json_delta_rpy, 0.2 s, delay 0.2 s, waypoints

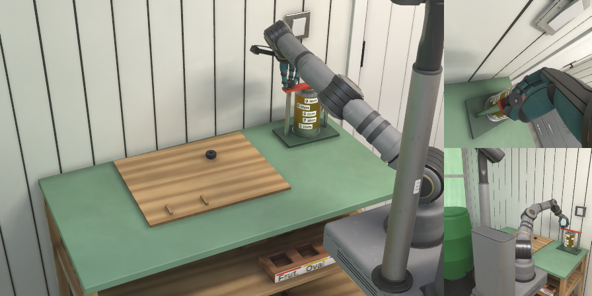R 638 28 195, 0 1 -100, 54 -84 -1, 24, tips 13 20 104, 18 56 105, 3 57 105. Base. Camera -918 964 1096, 77 -36 -53, -42 -91 -1

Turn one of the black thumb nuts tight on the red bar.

{"arm": {"position": {"x": -0.6, "y": 0.0, "z": -0.3}, "rotation": {"roll": -0.3, "pitch": 0.1, "yaw": -12.7}, "grip": 0.12, "thumb": {"thumb_x": 1.5, "thumb_y": 11.8, "thumb_z": -2.8}, "index": {"index_x": -0.7, "index_y": -8.5, "index_z": -2.3}, "middle": {"middle_x": 0.3, "middle_y": -4.3, "middle_z": -1.6}}}
